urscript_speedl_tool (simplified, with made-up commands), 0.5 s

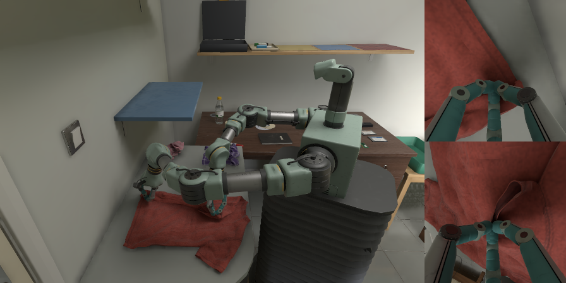R -1 723 731, -5 93 -37, 49 35 80, 0, tips 0 -13 144, 4 -1 147, -5 -2 146. L -298 732 833, -31 95 -1, -95 -31 6, 0, tips 0 4 147, 6 -4 145, -5 -5 147. Base. Camera 1543, -1 48 88, 100 2 0

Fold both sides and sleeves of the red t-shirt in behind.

right: speedl(in_tool([-0.004, -0.003, 0.013, 0.00, 0.00, 0.00]), a=5)
right: rq_move(206)
right: set_thumb([0.000, 0.000, 0.000])
right: set_index([0.000, 0.000, 0.000])
right: set_middle([0.000, 0.000, 0.000])
left: speedl(in_tool([0.027, 0.002, 0.000, 0.03, 0.01, -0.31]), a=5)
left: rq_move(255)
left: set_thumb([0.000, 0.042, 0.027])
left: set_index([0.042, -0.027, 0.040])
left: set_middle([-0.044, -0.027, 0.042])
set_base([0.000, 0.000, 0.000])
